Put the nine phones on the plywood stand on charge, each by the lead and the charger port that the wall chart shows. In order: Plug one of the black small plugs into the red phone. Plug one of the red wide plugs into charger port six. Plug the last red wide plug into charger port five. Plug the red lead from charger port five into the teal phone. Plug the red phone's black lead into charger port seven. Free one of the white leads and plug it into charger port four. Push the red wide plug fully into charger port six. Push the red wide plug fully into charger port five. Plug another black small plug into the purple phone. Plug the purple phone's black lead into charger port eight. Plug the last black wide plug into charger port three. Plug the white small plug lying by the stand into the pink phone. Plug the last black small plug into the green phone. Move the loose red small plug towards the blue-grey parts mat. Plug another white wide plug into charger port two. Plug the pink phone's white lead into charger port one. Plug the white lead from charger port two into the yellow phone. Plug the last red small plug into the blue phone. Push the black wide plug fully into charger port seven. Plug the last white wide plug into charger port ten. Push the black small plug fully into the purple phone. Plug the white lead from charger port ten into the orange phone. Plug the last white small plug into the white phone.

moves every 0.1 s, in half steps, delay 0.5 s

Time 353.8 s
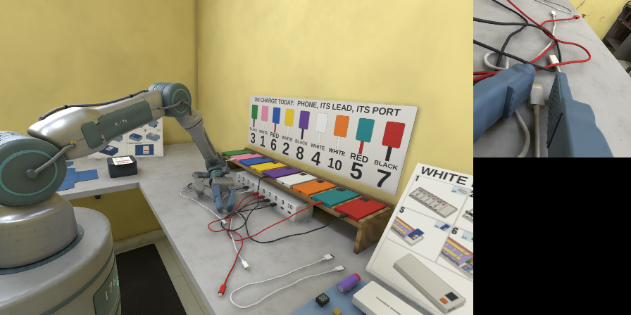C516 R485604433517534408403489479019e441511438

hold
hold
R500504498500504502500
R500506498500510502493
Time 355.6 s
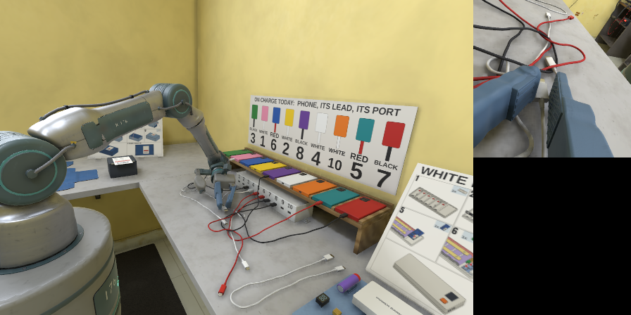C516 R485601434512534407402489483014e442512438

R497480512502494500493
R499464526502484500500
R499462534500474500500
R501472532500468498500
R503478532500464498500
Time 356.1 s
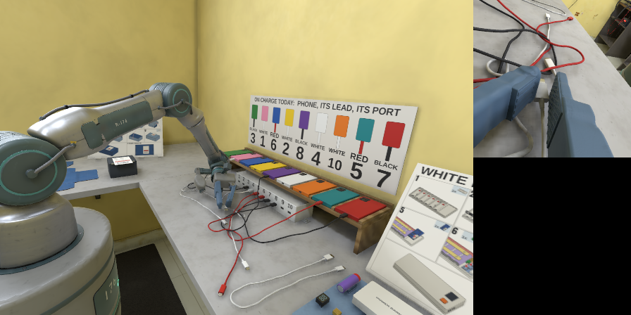C516 R485601434512534407402489483014e442511438

R505480534500462500500
R504484536500462500500
R504484538502464500500
R504486536502464500500
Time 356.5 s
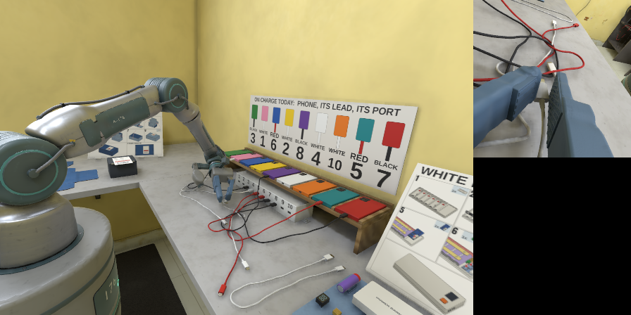C516 R485596439521535409404489473013e438507439

R506488538500464500500
R506492538500462500500
R506494538500462500500
R508494538502464500500
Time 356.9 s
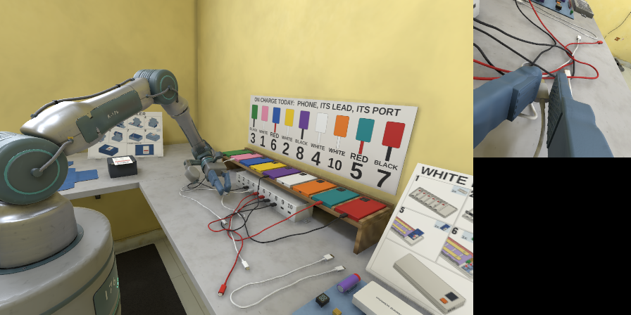C516 R486592446545534417415489449013e430501440

R510498538502464500500
R512500539502464500500
R512504539500462500500
R514508539500462500500
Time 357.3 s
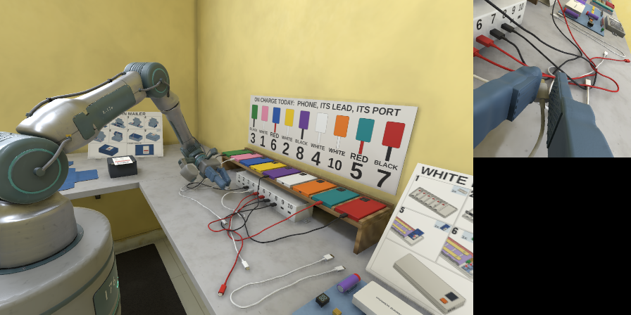C516 R487591455564534432431489429013e423496441

R514510537502462500500
R514506537502464500500
R511500534502464500500
R503490524500464500500
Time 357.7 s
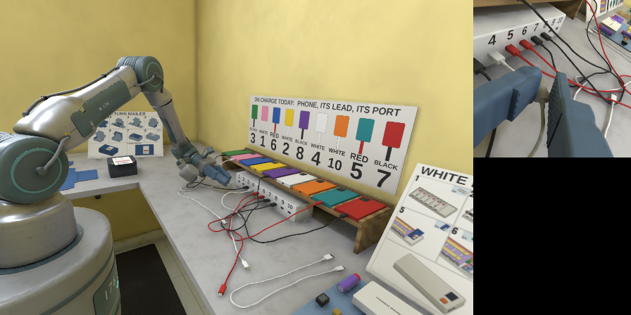C516 R489591463580535451451490413013e419493440

R493480512500462500500
R500490508500462500500
R511512513502464500500
R519526519502464500500
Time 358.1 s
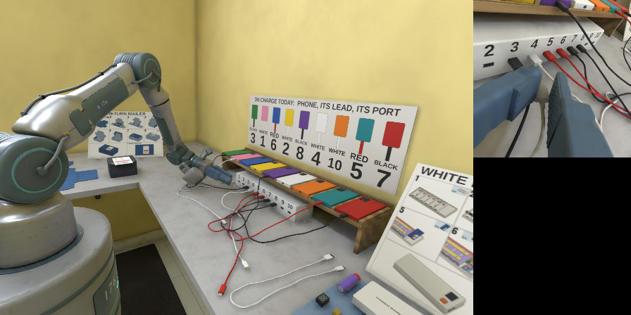C516 R493593471590535474476490404013e418490439

R519528519500464500500
R517526515500470500500
R515526513500480500500
R510516508502490500500
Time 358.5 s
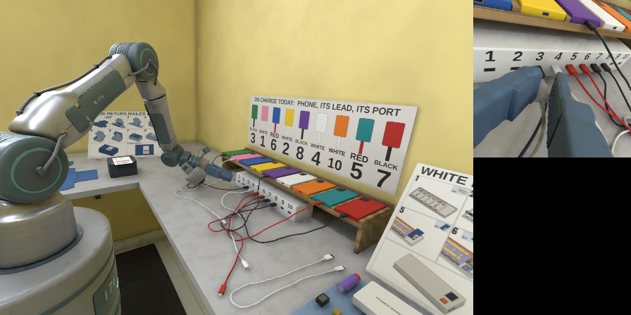C516 R493591475594535499502490401013e418484435

hold
hold
hold
R514494505494502498500
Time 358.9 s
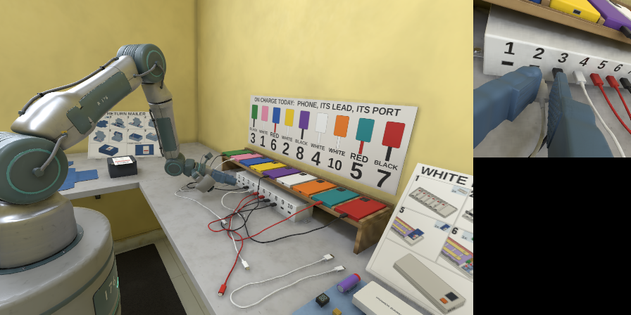C516 R497597479591535521526490404013e424486434

R528492509492506498500
R526492507494506498500
R512494503
R504494500
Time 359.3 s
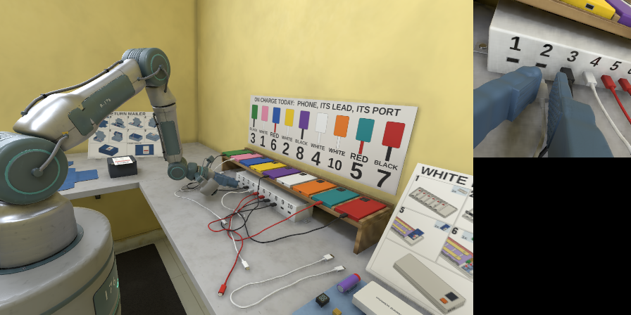C516 R498600481590535525530491405013e427488434

R504496502
R504496502
R504498500
R506496500
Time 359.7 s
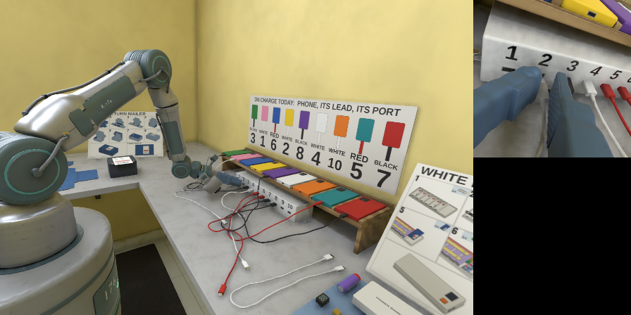C516 R503599482591535521527487405013e428489435

R506496502
R508496502
R508496504
R510496504
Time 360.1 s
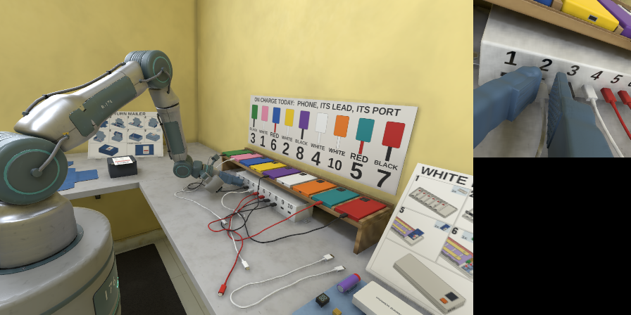C516 R504599483592534521527486405013e428490435

R512496505
R514496505
R514496507
hold
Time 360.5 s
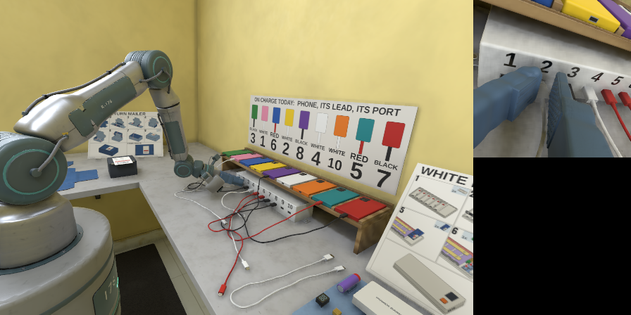C516 R504599483591535521527486405012e429490435

hold
hold
R504496500500500498510
R502496498500500498505
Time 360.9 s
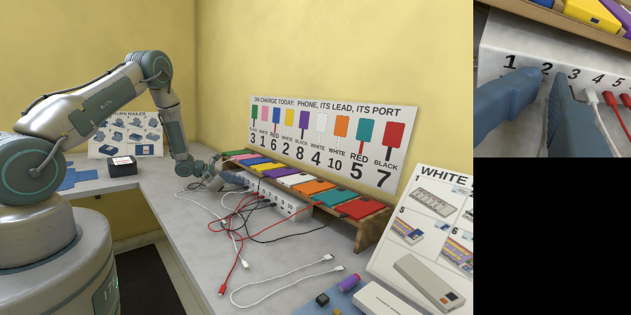C516 R505599484591535521527486405012e429490434

R500496496
hold
R494492500
R484486495
R476470491
R470454493
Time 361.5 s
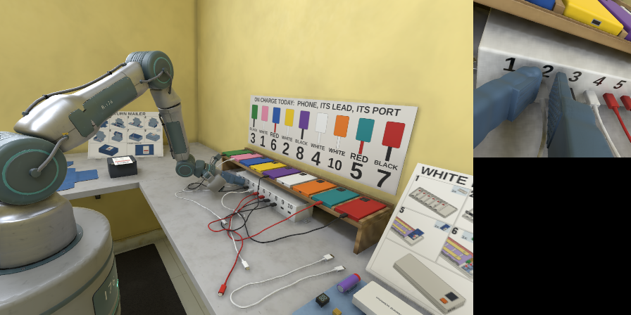C516 R506599484591535521527486405013e429490434

R456442500500498504500
R439440515498494508500
R420456535496492510500
R410480550495492512500
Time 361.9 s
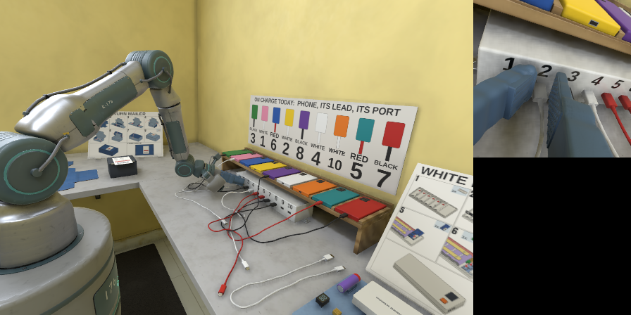C516 R505598484592534521527486405017e428489434

R407496562495492512500
R407498562495492512500
R407500560493490512500
R409502560493490512500
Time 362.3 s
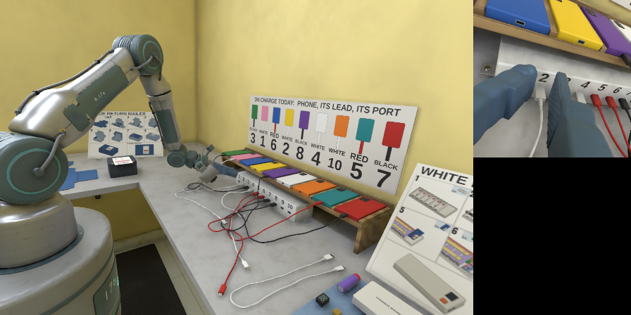C516 R496587484590537523529486405017e421479430

R419520559493492512500
R434540555495492512500
R466554539496492510500
R493554520498494508500
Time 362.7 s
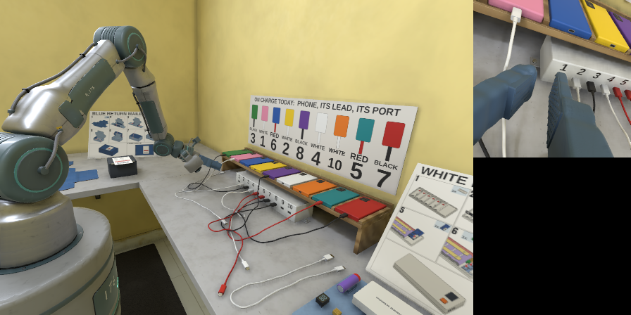C516 R477586496585545526536485408017e410475431

R506534504
R504510498
hold
hold
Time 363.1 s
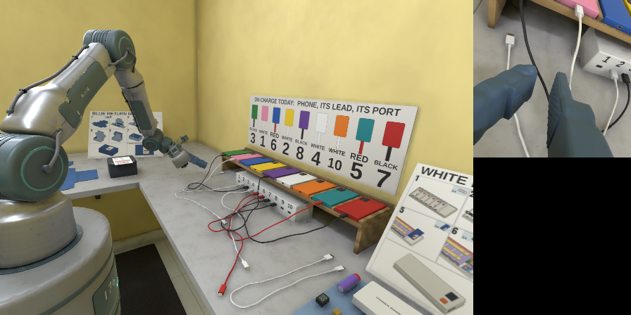C516 R460590508580553529543484411018e401478435

R504518504
R508536506
R506540506
R500526504500500498500
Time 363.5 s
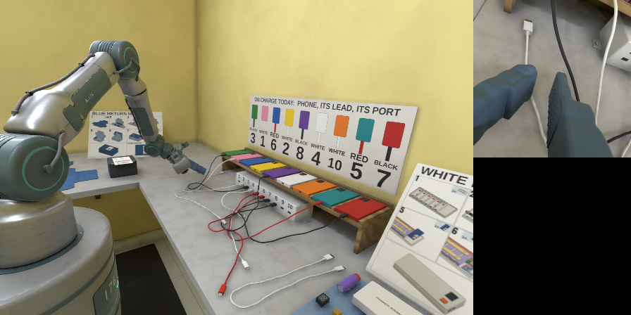C516 R460598511577556530545485412018e402483438

R489510512500506498500
R479500521500516500500
R465500533500524500500
R454500538500530500500
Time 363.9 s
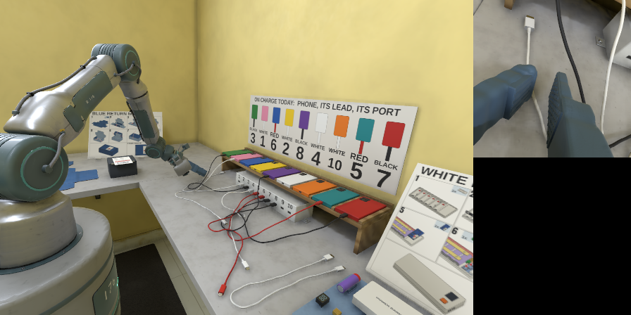C516 R461602512577556530545485412018e403486440

R446500544500534500500
R440500545502534500500
R436500543502532500500
R438498537502528500503
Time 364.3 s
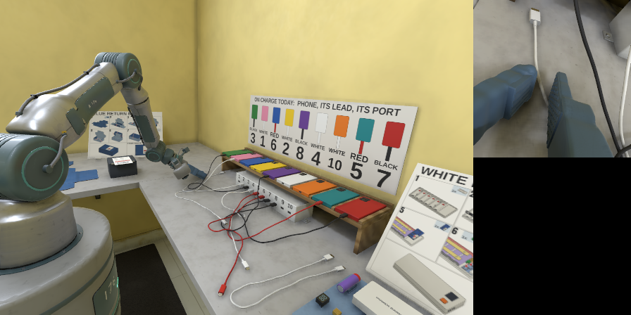C516 R459605515579555526541484410018e402492444

R461488520508518496500
R492474500514510493512
R521454487519506485500
R535448485519506479510
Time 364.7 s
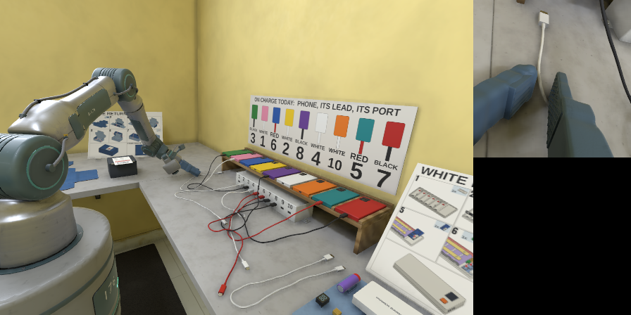C516 R450605523583555507519484403017e394504450

R534466489509508478500
R528488493497510482500
R526500495489510484500
R524502493489508484500
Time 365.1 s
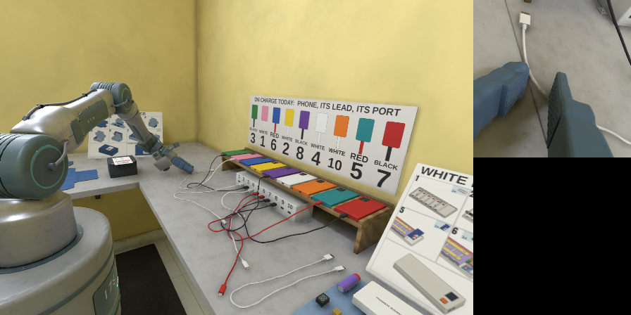C516 R442604528584554498504489401030e389512453

R514498495492504490500
R504496496
R498494498500500498500
hold
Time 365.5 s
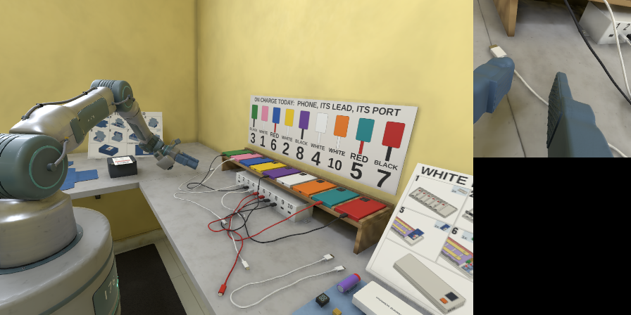C516 R449597526591542496498495400040e391512453

hold
R496472498500488500500
R494448500500478500500
R500436506502470500500
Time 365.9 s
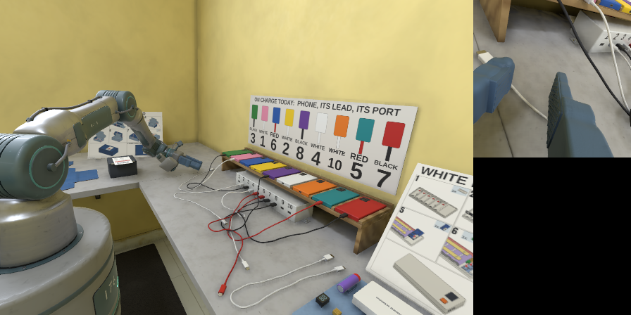C516 R452598526593535491494490401040e392519455

R511450515500466500500
R525468527500464500500
R533484533500464500500
R535502536500464500500
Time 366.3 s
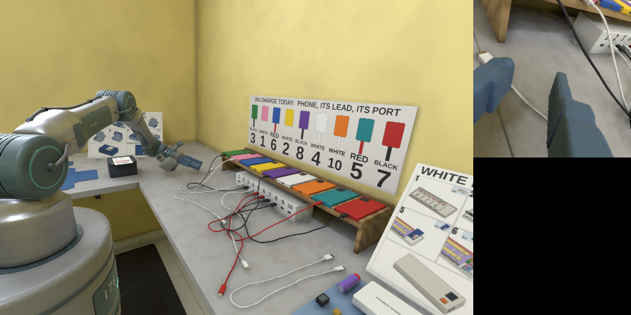C516 R452597526594535493496489401040e391517454

R533514533500462500500
R525526529500462500500
R521534523500464500500
R515542517500470500500
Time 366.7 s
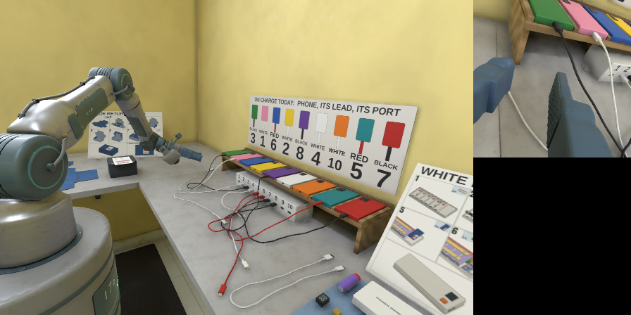C516 R455586529593535515520490402040e393500449

R510544510500476500500
R504528506502486500500
R500510500
hold
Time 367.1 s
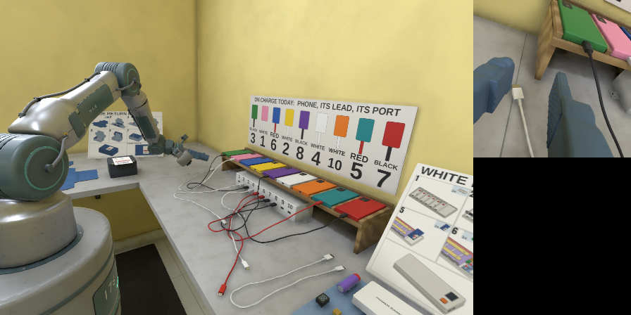C516 R461589537586535539544490411040e400497447

hold
R515510519500498500480
R528524537500496500500
R523530529
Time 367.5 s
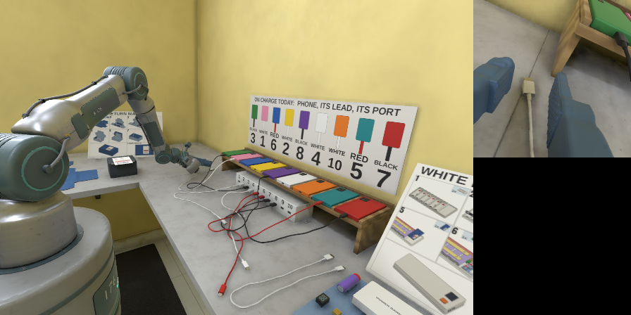C516 R464598540578534552559490420040e405500448

R508518510500498500500
R496508500
R496506498
R496508498
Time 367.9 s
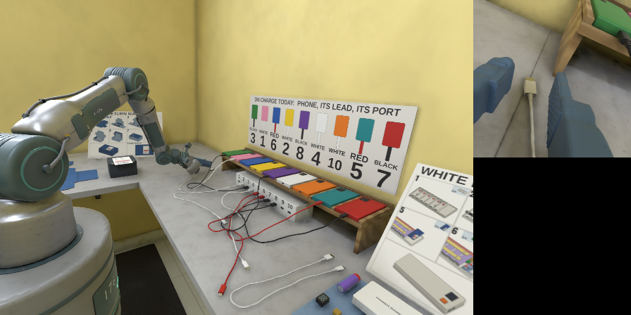C516 R465598541577534553559490420040e406502448

R498506498
hold
hold
R498504500500500500497
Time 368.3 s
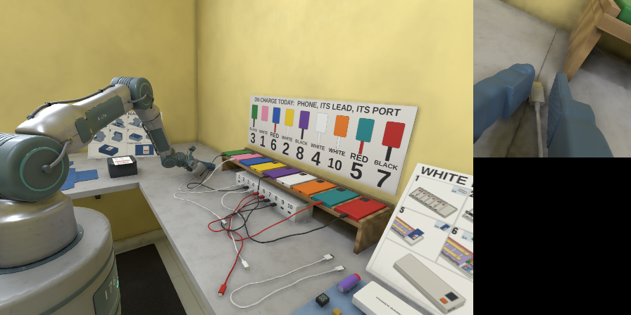C516 R468603545577535554560490421020e408508450

R498506500498500500493
R500506498498500500500
R500502498
R500498498
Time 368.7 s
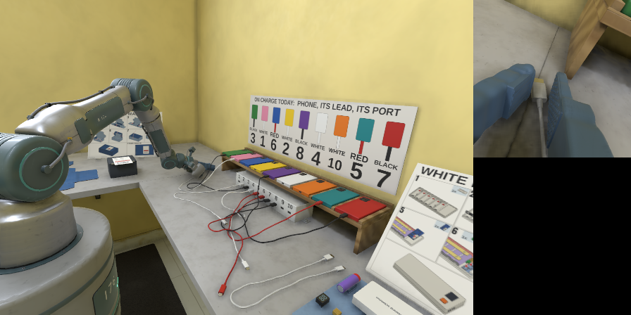C516 R468605545577534554561490421019e408509450

R500490496
R500478496
R500470498
R498476498
hold
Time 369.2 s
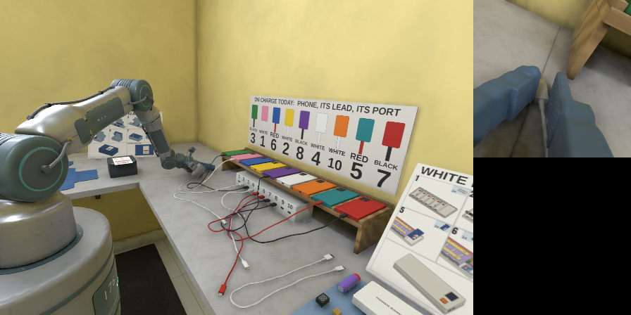C516 R467605546576534555561490421014e408510451

hold
hold
R473480479500502500493
R448464456500506500500
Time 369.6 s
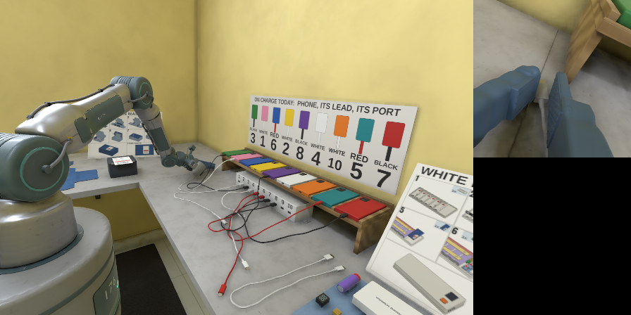C516 R468602546576535554561490421014e408507450

R439452433500508500500
R453454418500512500500
R474460407500512500500
R490466399500514498500
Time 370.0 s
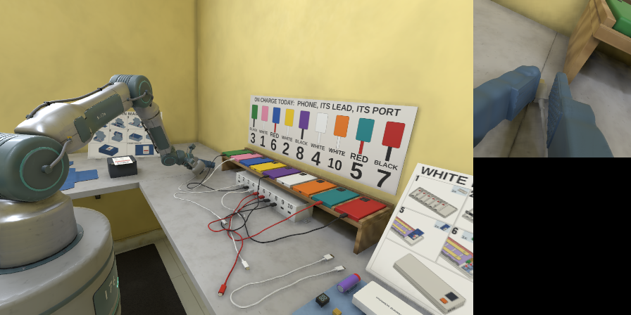C516 R468601546576535554561490421014e407506449

R507474394498514498500
R519482393498514500500
R533490395500514500500
R542496398500514498500
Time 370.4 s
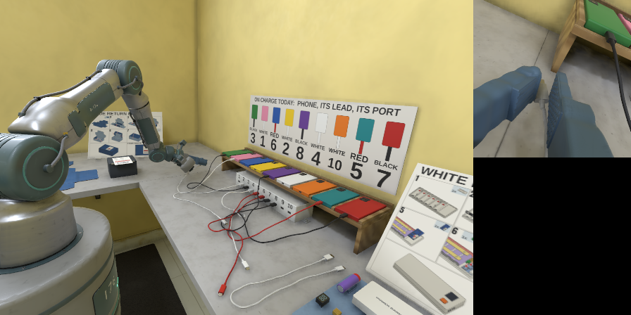C516 R458593534579535551557490418013e401494445

R552504402498514498500
R558510408498514500500
R568520419500514500500
R573526431500512498500
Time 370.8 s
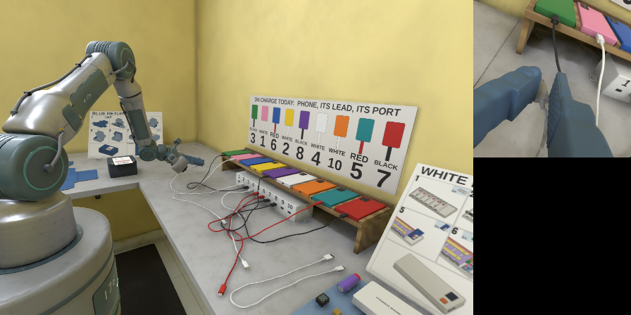C516 R458588513583535544550489414013e400483438

R576514449498512498500
R573498469500512500500
R566504497500512500500
R557524516500510500500
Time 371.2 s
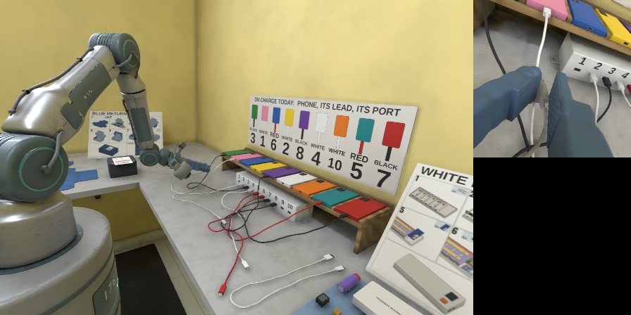C516 R469589494587535536542489410013e406479435

R541536524500508500500
R527532517
R514516509
hold
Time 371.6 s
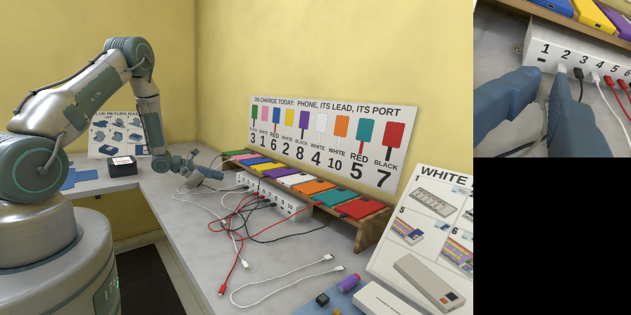C516 R484593483589534528534488407013e416481434

R498498498500500500500
hold
hold
R512492505498504500500
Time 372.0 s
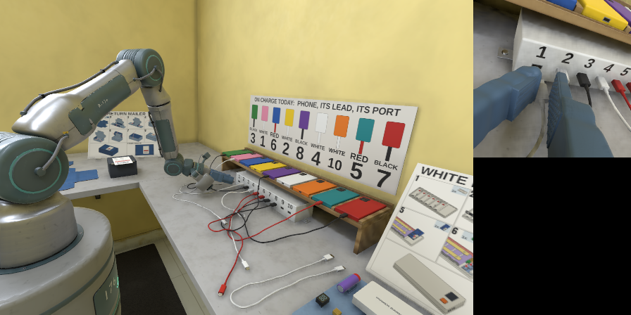C516 R494599487591535523529488405013e422489437

R522490511496506500500
R520492511
R510496504
R504496500
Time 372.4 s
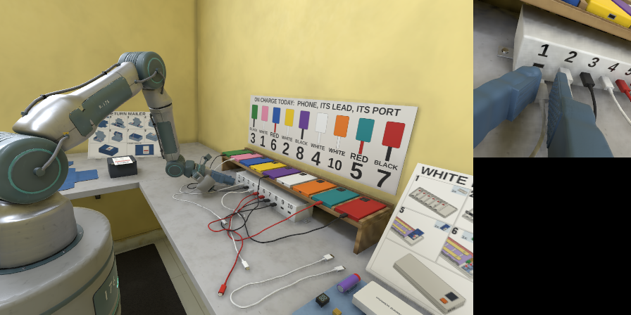C516 R495600488591535523529488405013e423490438

R504496500
R504496502
R504496502
R504496502
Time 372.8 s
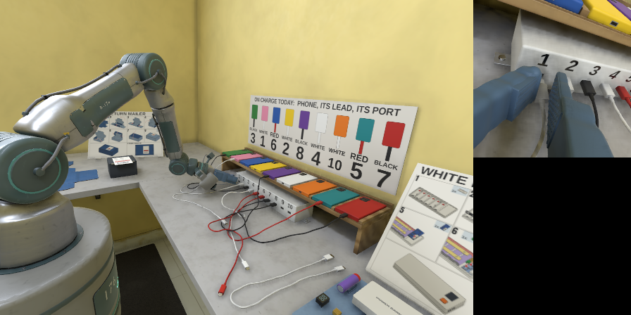C516 R498599490592535520526486404013e423491438

R506496502
R508496502
R510496502
R510496504
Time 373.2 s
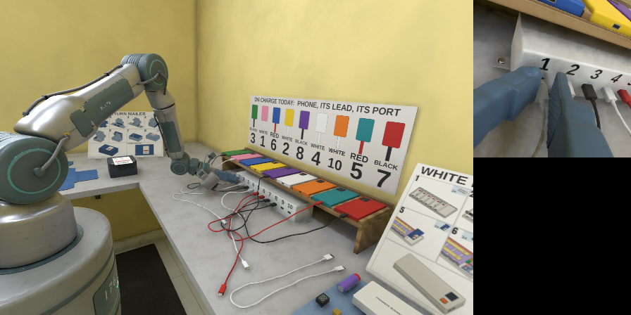C516 R499599490592535520526486404013e424491438

R512496505
R512496507
R514496507
hold
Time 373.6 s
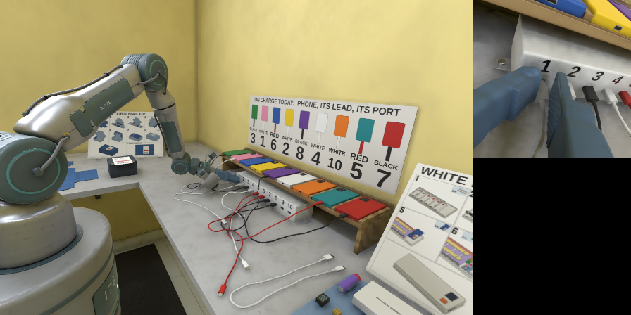C516 R500599491591535520526486405013e424492438

hold
hold
R504496500500502498510
R502496498500502498505
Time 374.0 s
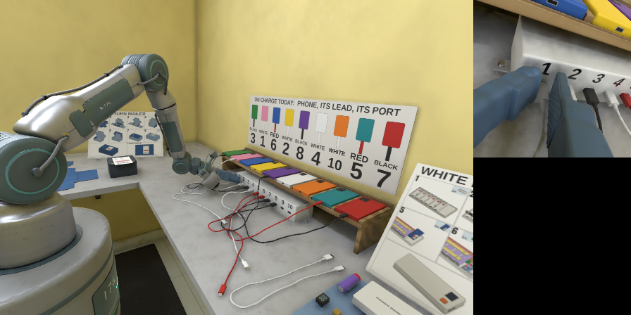C516 R501599491591536520526486405013e425492438

R502496496
R502496500
R494494498
R486486495500500500500
R476470493
